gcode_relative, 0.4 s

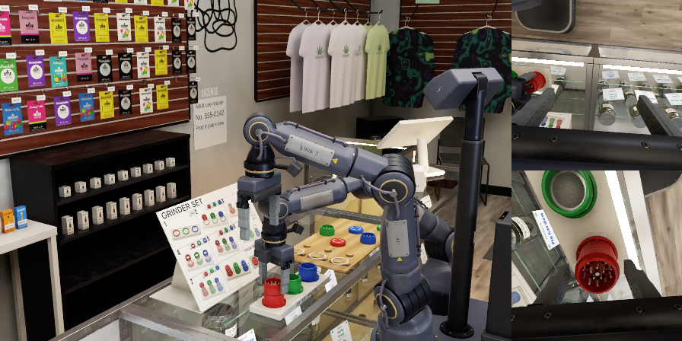R 407 252 75, 0 0 -100, -97 24 0, 71. L 309 472 323, 0 0 -100, 0 100 0, 110. Base. Camera -368 1510 748, 54 -81 -23, -83 -55 0

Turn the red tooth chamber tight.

T1 G91 G1 X0.1 Y-0.3 Z0.1 A0.0 B0.2 C48.4 S71.0
